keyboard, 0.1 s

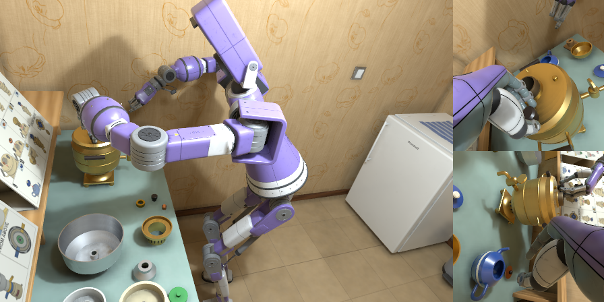R -320 708 1292, -64 76 13, -20 1 -98, 14, tips 15 26 124, 15 67 125, 6 44 75, -10 41 66. L -379 664 959, 1 100 0, 43 0 -90, 21, tips 16 -28 124, 24 -64 125, 6 -65 126, -10 -43 56. Base. Camera 909, 9 56 83, 99 -16 0

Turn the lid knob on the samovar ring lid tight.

L> q9 z7 thumb 0 2 0 index 0 -2 0 middle 0 -4 0
